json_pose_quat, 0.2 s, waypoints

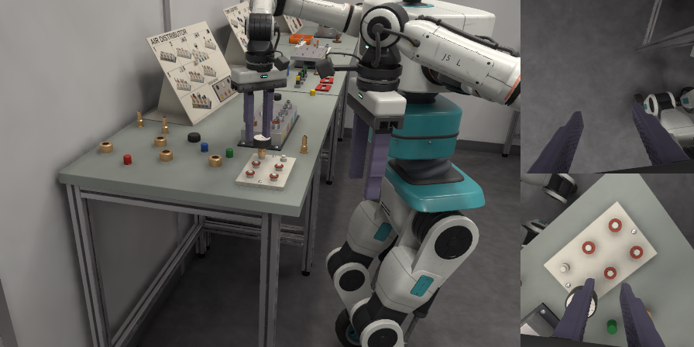R 421 -14 962, 0 -1 -100, 94 33 0, 36. L 300 401 1028, 0 0 -100, 0 -100 0, 68. Base. Camera 595 1098 1390, -15 -89 -43, -99 15 2
{"right": {"position": [0.421, -0.014, 0.962], "rotation": [0.002, 0.577, 0.816, -0.002], "gripper": 0.036}, "left": {"position": [0.300, 0.401, 1.028], "rotation": [0.001, 1.000, 0.000, 0.001], "gripper": 0.068}, "base": [0.000, 0.000, 0.000]}

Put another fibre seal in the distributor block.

{"right": {"position": [0.424, -0.008, 0.955], "rotation": [-0.001, 0.592, 0.806, 0.001]}, "left": {"position": [0.299, 0.400, 1.028]}}
